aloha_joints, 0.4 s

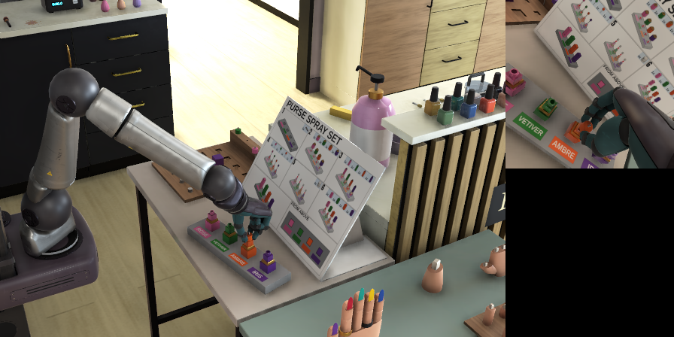R joints 54 24 19 103 37 39 -83, 488 -209 84, -1 0 -100, 94 33 -1, 9, tips 15 35 124, 24 60 125, 6 59 124, -10 42 56, -22 41 51. Torso joints 558. Base. Camera -84 -1344 1033, 39 76 -51, 89 -45 1
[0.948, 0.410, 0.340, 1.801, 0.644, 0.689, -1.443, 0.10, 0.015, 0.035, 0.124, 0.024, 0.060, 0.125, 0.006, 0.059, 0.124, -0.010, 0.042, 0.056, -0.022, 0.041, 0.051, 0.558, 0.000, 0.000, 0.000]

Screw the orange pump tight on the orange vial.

[0.513, 0.263, -0.020, 1.983, 0.420, 0.286, -0.551, 0.00, 0.018, 0.058, 0.114, 0.021, 0.047, 0.120, 0.006, 0.050, 0.120, -0.011, 0.042, 0.056, -0.021, 0.041, 0.051, 0.558, 0.000, 0.000, 0.000]
